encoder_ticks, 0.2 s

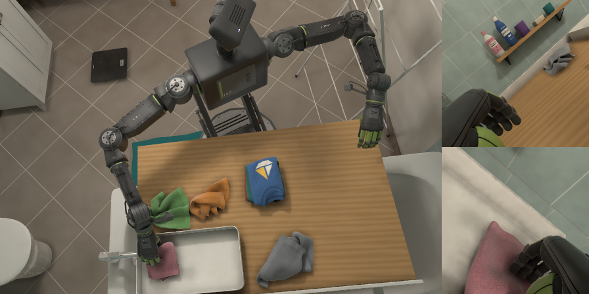R joints 78 79 -83 82 69 -49 31, 526 -558 888, 5 -2 -100, 94 -34 5, 42, tips 15 18 124, 21 75 125, 4 76 125, -12 76 122, -28 78 109. L joints 42 83 -39 106 113 -36 -30, 498 328 985, 34 -27 -90, -72 54 -44, 45, tips 15 -17 124, 21 -77 125, 4 -77 125, -12 -77 122, -27 -79 110. Torso joints 361. Base. Camera 805 -252 2248, -38 6 -92, 41 90 -11
2936,2945,1103,2976,2837,1496,2395,42,15,18,124,21,75,125,4,76,125,-12,76,122,-28,78,109,2526,2997,1607,3258,3331,1639,1711,45,15,-17,124,21,-77,125,4,-77,125,-12,-77,122,-27,-79,110,361,0,0,2048

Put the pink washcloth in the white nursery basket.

2932,2944,1101,2974,2835,1501,2397,36,15,23,124,21,70,125,4,71,125,-12,70,122,-28,73,109,2526,2997,1607,3258,3330,1639,1712,45,15,-17,124,21,-78,126,4,-77,124,-13,-78,121,-27,-79,110,361,0,0,2048
